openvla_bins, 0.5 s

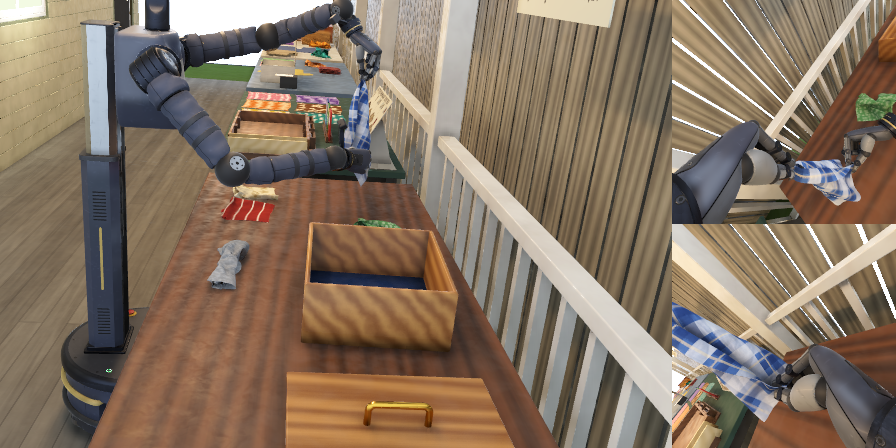R 55 -222 2214, -22 -14 97, 97 9 23, 0, tips 15 40 125, 25 49 125, 3 45 124, -10 42 56, -22 42 51. L 95 -468 2205, -8 94 33, -92 -19 33, 0, tips 13 -35 127, 22 -47 124, 5 -48 126, -10 -43 56, -22 -42 51. Base. Camera 686, 8 -94 -33

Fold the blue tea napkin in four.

126 101 106 85 129 115 0 128 128 128 128 128 128 128 128 128 128 128 128 128 128 128 119 123 139 129 114 123 0 128 128 128 128 128 128 128 128 128 128 128 128 128 128 128 128 128 128
